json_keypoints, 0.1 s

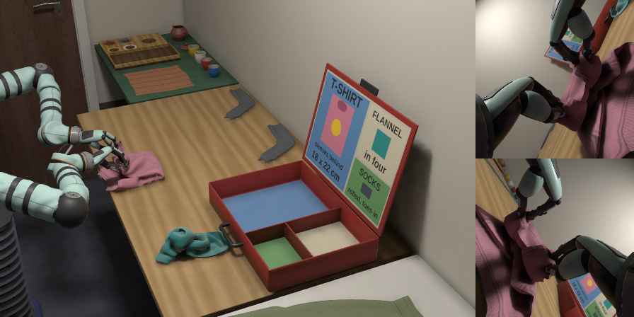R 565 -73 855, 68 0 -73, 67 41 62, 0, tips 15 35 103, 18 49 105, 4 43 106. L 566 40 857, 69 0 -72, -66 42 -63, 0, tips 13 -29 105, 18 -41 105, 4 -41 106. Base. Camera 272 -1792 1882, 32 80 -51, 92 -38 -2
{"right": {"points": [483.4, -72.7, 943.0, 558.7, -77.0, 849.2, 572.0, -68.8, 861.7], "thumb": [14.5, 34.7, 103.0], "index": [17.9, 48.8, 104.8], "middle": [3.6, 42.6, 106.3]}, "left": {"points": [483.7, 39.5, 944.2, 559.8, 43.7, 850.9, 573.0, 35.3, 863.5], "thumb": [13.2, -29.3, 104.9], "index": [18.1, -41.1, 105.2], "middle": [3.9, -41.4, 105.7]}, "base": [0.0, 0.0, 0.000]}

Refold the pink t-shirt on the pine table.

{"right": {"points": [470.7, -73.2, 924.5, 554.8, -77.1, 838.4, 566.8, -68.9, 852.1], "thumb": [17.8, 67.4, 82.2], "index": [15.9, 25.6, 92.5], "middle": [4.9, 27.3, 96.8]}, "left": {"points": [471.6, 40.6, 925.4, 556.3, 44.5, 839.8, 568.2, 36.3, 853.6], "thumb": [19.0, -69.6, 80.1], "index": [13.9, -14.9, 89.1], "middle": [4.3, -27.0, 97.5]}, "base": [-0.1, 0.0, 0.000]}
